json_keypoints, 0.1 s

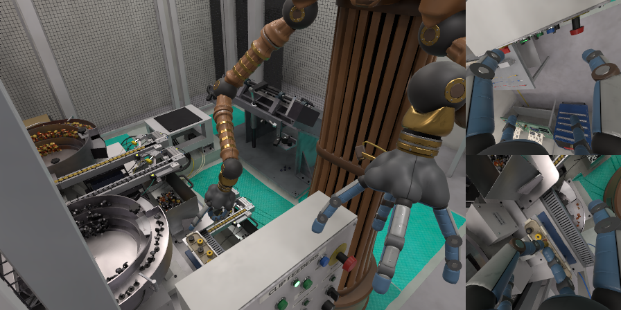R 575 -258 250, 23 -26 -94, -3 96 -27, 2, tips 0 -11 178, 120 0 175, 0 10 178, -119 0 175. L 672 413 762, 39 10 -92, -85 -35 -40, 195, tips 0 110 179, 110 0 179, 0 -110 179, -110 0 179. Base. Camera 1075 503 1220, -52 -62 -58, -75 66 -5
{"right": {"points": [547.8, -227.0, 362.3, 575.3, -268.7, 252.7, 574.6, -247.7, 246.7], "thumb": [0.0, -11.1, 178.0], "index": [119.7, 0.0, 175.0], "middle": [0.3, 10.3, 178.1], "ring": [-119.3, 0.0, 175.5]}, "left": {"points": [625.2, 400.9, 871.9, 580.4, 374.5, 719.2, 763.0, 450.5, 804.5], "thumb": [0.0, 109.8, 178.8], "index": [109.8, 0.0, 178.8], "middle": [0.0, -109.9, 178.8], "ring": [-109.8, 0.0, 178.8]}, "base": [0.0, 0.0, 0.000]}

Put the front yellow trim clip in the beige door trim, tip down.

{"right": {"points": [566.3, -217.9, 340.9, 594.7, -238.9, 225.8, 593.5, -219.1, 223.6], "thumb": [0.0, -4.0, 174.2], "index": [116.4, 0.0, 176.7], "middle": [0.3, -0.6, 172.1], "ring": [-116.0, 0.0, 176.6]}, "left": {"points": [625.7, 401.4, 871.6, 580.8, 374.9, 719.0, 763.4, 451.0, 804.1], "index": [109.9, 0.0, 178.8]}}
